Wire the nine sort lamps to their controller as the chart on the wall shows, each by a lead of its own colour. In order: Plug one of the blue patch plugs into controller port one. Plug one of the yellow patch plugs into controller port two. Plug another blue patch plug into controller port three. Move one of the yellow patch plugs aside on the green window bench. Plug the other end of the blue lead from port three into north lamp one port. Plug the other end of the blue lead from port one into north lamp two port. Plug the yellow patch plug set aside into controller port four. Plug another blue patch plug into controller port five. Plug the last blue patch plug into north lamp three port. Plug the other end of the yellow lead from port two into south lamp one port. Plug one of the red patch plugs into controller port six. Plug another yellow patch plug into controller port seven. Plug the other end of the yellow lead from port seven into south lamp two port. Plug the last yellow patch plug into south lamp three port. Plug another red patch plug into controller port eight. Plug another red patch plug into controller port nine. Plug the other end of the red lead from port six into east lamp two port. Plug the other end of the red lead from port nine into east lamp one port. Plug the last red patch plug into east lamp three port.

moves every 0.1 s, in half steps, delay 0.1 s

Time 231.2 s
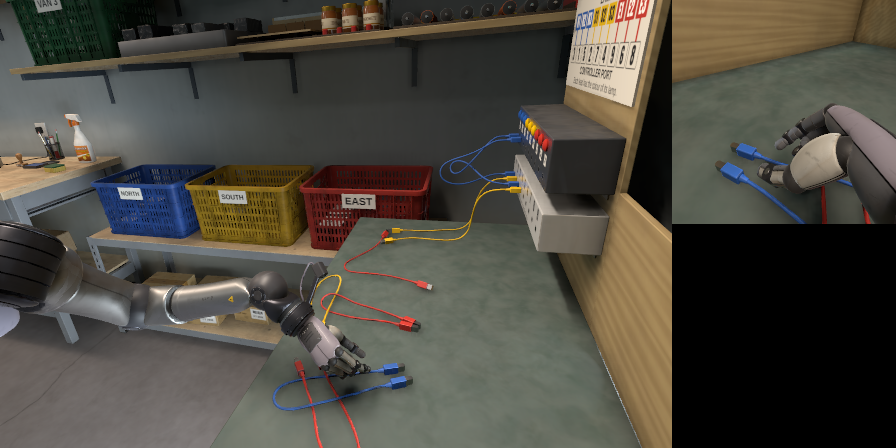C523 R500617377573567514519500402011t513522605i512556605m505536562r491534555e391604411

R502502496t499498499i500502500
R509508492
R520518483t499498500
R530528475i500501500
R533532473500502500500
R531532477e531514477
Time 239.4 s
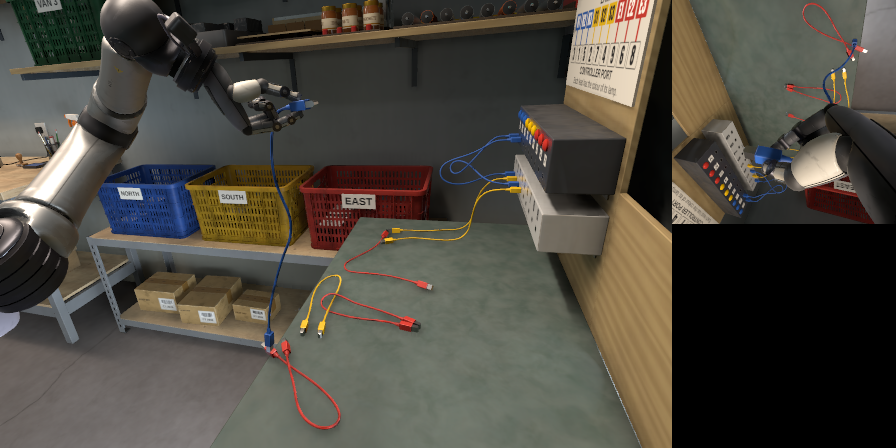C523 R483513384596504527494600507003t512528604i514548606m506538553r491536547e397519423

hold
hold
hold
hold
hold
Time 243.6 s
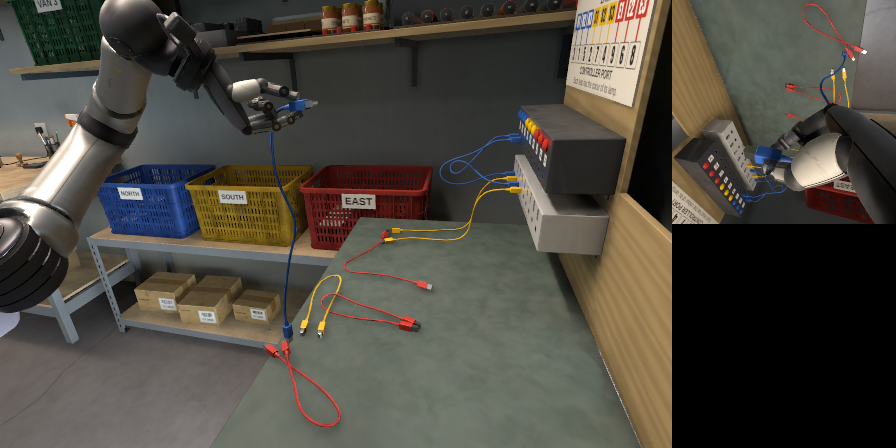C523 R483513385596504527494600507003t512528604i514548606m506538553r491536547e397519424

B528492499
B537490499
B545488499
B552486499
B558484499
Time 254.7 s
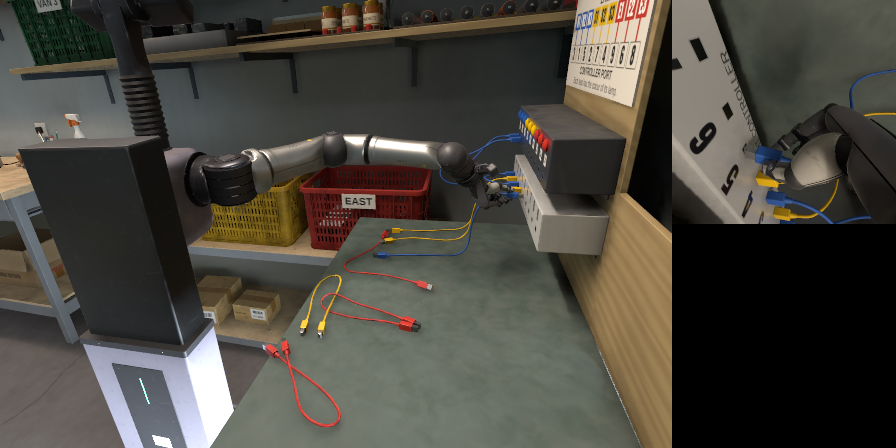C523 R601585477596511527486599508003t512527605i514549607m506537561r491534554e494550494

R498498480500462500500e527500459
R500498484500470500500
R503498489
hold
hold
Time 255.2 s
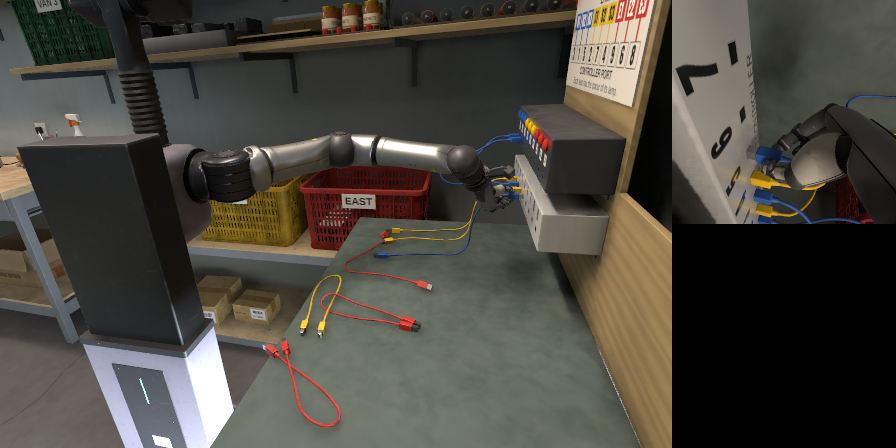C523 R601585475588511546485599505003t511527605i514549607m506537561r491534554e498550487

hold
Rt502507499i501492498
Rt503519494i503480492m500500499r500500499
Rt505531486i506468482m500500497r500500498
Rt507539477i509460472
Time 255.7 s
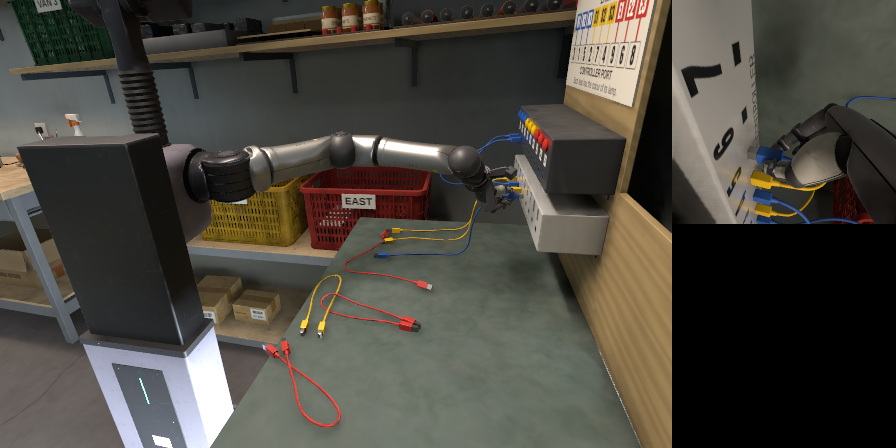C523 R601585475588511546485599505001t511529605i514548607m506537560r491534553e498550487

Rt507539477m500500497r500500498
Rm500500497r500500498
R500498500t507536480i508463476r500500498
Rt506529486i506469483m500500497r500500498
R503498501t505522491i504475489r500500498
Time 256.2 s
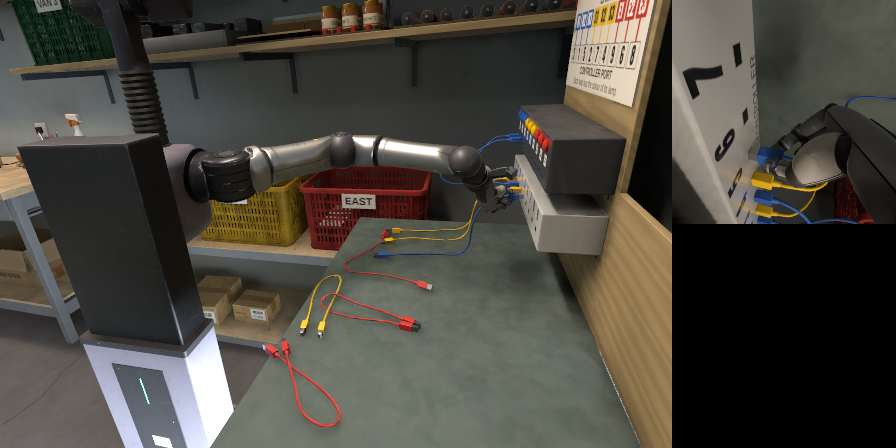C523 R602585474588511546485599505000t510530604i513548606m506537556r492534550e498550487

R504498500t506526489i506472486m500500498r500501498
R508496498t506529486i506468483m500500498r500501498
R510498497t507532483i507464479m500501498r500501498
R510496497t508535480i509461475
Rt509538477i509459471r500501499
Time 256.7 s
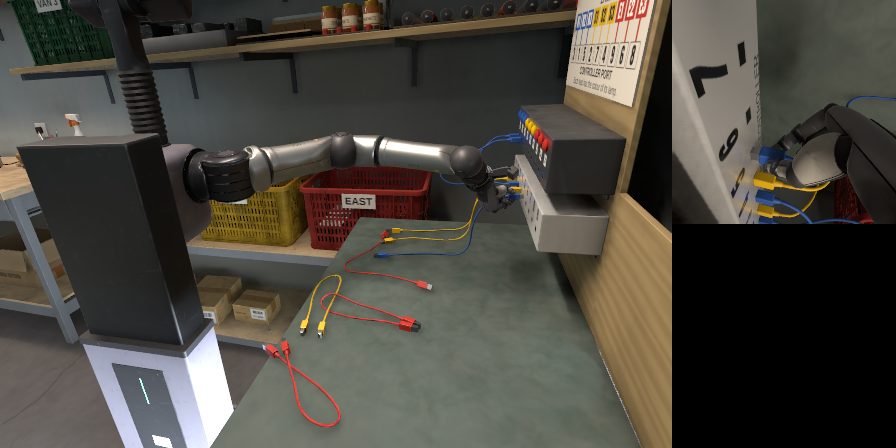C523 R603585474588512546484599505000t509531604i513549607m506538553r491536548e499550486

R505496497
hold
hold
hold
R503498501
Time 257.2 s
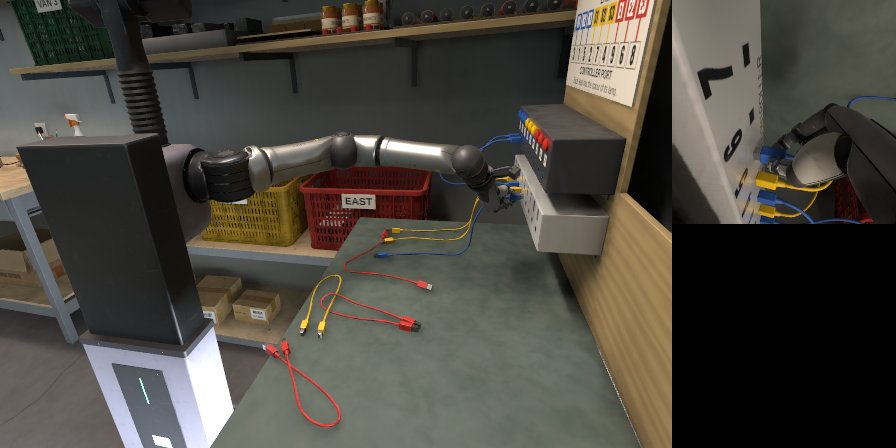C523 R603585474588512546484599505000t508533603i513550607m506538553r491536547e499550485

R501498502
R499496503
R499496503
hold
hold
hold
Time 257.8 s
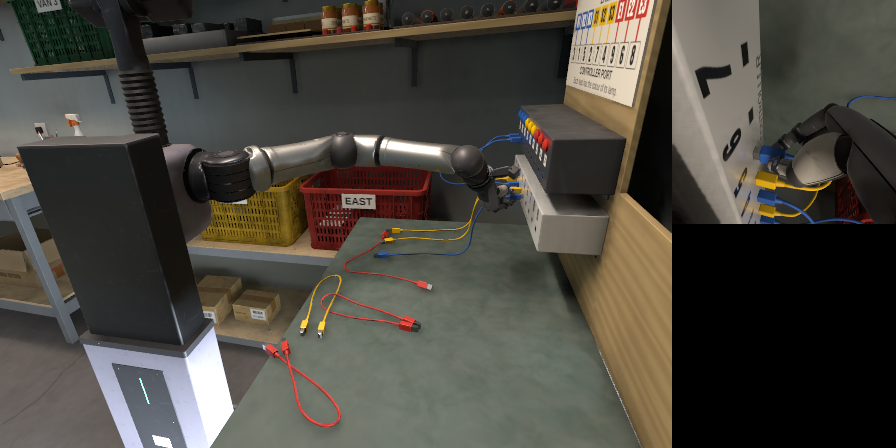C523 R603585474588512546484599505000t509533603i513550607m506538553r491536547e499550486

R500496500
hold
R502496499
hold
R504498500
R508498498
R510498497
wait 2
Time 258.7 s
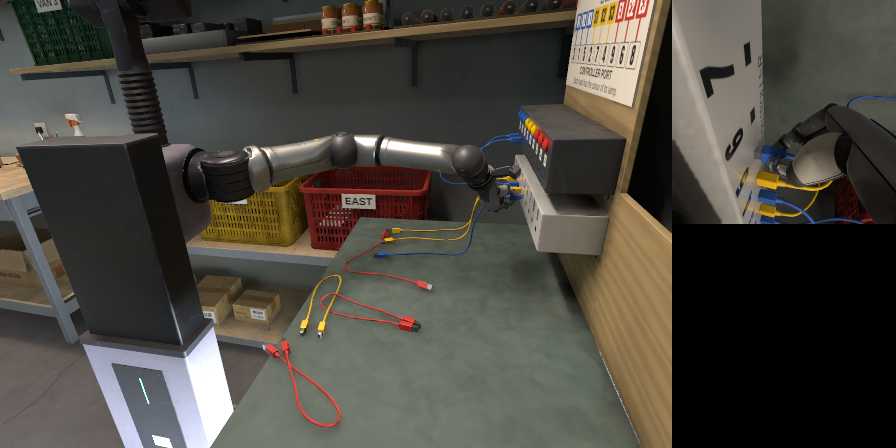C523 R603585474588512546484599505000t508534603i513551607m506538553r491536547e500550485

hold
R503498501499500498500
R502496503
R500496504
R500496504
R500496504
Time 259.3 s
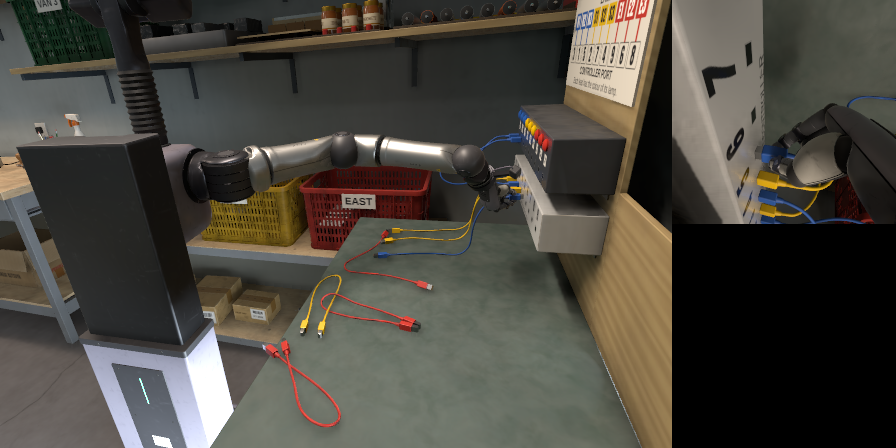C523 R603585474588512546484599505000t508534603i513552607m506538553r491536547e499550485

hold
R501496502
R502496499
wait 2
R504496500
R507496500
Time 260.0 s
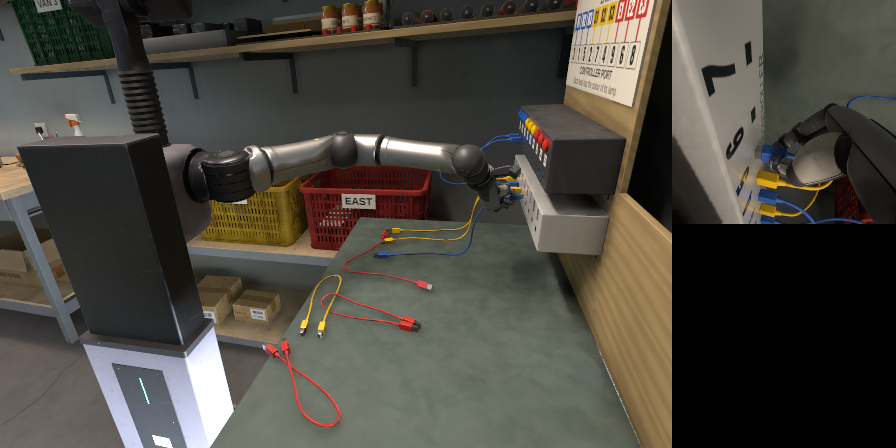C523 R603584474588512546484599505000t508534603i513552607m506538553r491536547e500550485

R509496499
R511498498
Rt510532480i510455471
hold
hold
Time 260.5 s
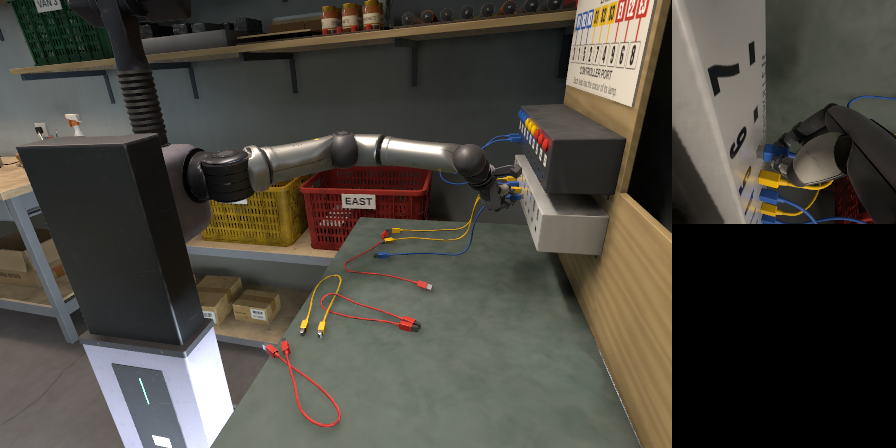C523 R603584474588512547484599505000t507536602i513553607m506538553r491536547e500550484

R504498500t510531481i510456473
R503498501t508522489i507464481m500500502r500499502
R500498500t507504498i503485494m500500504r500499504
R497496502t505489502i500501498m500498507r500497506
R496496500498500492500t506488502i500504498m499499507r500498506
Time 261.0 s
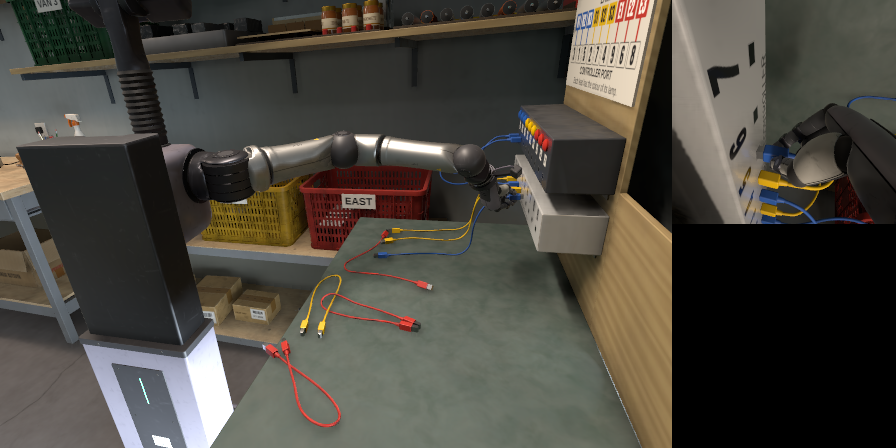C523 R603584474588512547484599505000t508533603i513552607m506538555r492535550e500550485

R492498502496502486500t505488501r500499504e490510522
R486502504494502478500t502493501i499504499r500500503e481516535
R482504506492502475500t500498500i499501500m500500502e476520542
R486504504492502479500t499501500
hold
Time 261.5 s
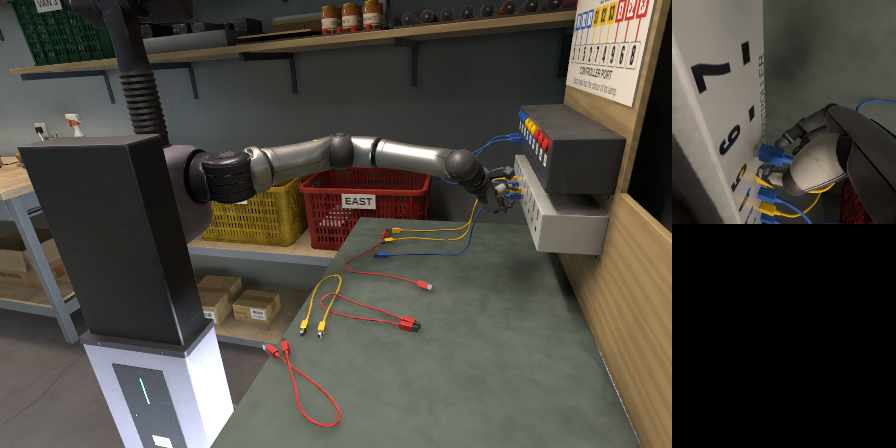C523 R602584475589502545497600501013t513521605i512557605m505536562r492534555e496552491

Ri500499500
hold
hold
hold
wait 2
Rt500504500i501496500
